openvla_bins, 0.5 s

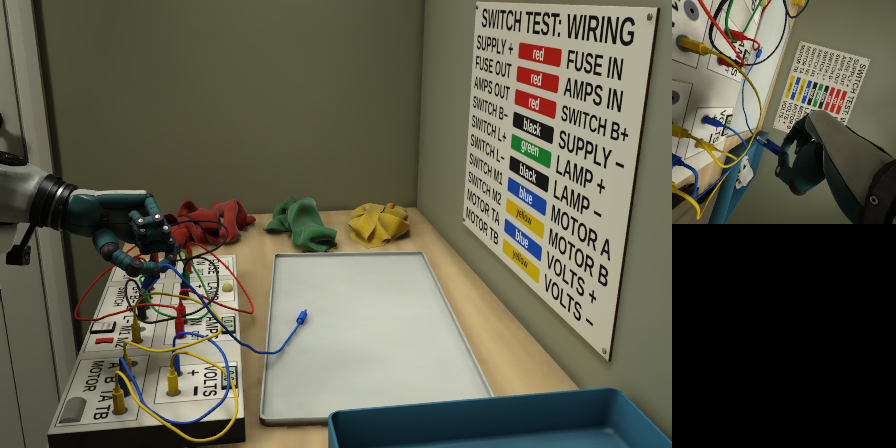R -209 57 852, 69 61 -39, 63 -24 74, 0, tips 17 38 107, 19 51 108, 7 45 64, -10 43 57, -22 42 51. Base. Camera 503, 0 -95 -31

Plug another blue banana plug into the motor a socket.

121 160 143 128 128 128 0 128 128 128 128 128 128 128 128 128 128 128 128 128 128 128 128 128 128
